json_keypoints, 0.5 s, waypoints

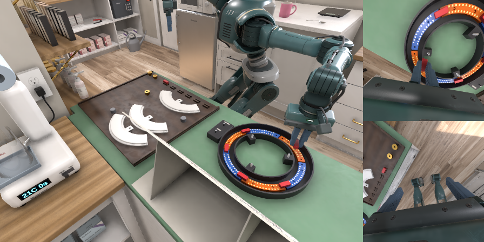R 415 -28 233, 0 0 -100, 0 -100 0, 110. L 35 707 79, 1 0 -100, 91 -42 1, 12. Base. Camera 380 1133 559, 1 -76 -65, -100 4 -5
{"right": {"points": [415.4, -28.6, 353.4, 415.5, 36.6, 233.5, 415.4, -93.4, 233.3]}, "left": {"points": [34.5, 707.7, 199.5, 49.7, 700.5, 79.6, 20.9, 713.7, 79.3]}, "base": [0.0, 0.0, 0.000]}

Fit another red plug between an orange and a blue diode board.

{"right": {"points": [415.5, -28.5, 353.3, 415.5, 36.7, 233.3, 415.5, -93.3, 233.2]}, "left": {"points": [12.5, 735.9, 170.0, 22.4, 733.8, 50.0, 3.4, 740.0, 50.0]}, "base": [0.2, -0.1, 0.000]}
